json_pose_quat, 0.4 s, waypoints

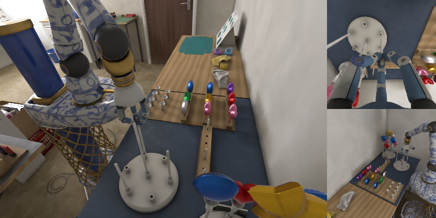R 396 -187 233, 4 3 -100, 49 87 4, 3, tips 0 -9 147, 9 4 147, -8 4 148. Base. Camera 601 -533 600, -23 73 -64, 97 24 -7
{"arm": {"position": [0.396, -0.187, 0.233], "rotation": [0.014, 0.256, 0.966, 0.017], "gripper": 0.003, "thumb": [0.000, -0.009, 0.147], "index": [0.009, 0.004, 0.147], "middle": [-0.008, 0.004, 0.148]}, "base": [0.000, 0.000, 0.000]}

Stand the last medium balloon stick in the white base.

{"arm": {"position": [0.392, -0.188, 0.226], "rotation": [0.014, 0.256, 0.966, 0.015], "gripper": 0.000, "thumb": [0.000, -0.003, 0.144], "index": [-0.007, -0.001, 0.139], "middle": [0.006, -0.001, 0.139]}}
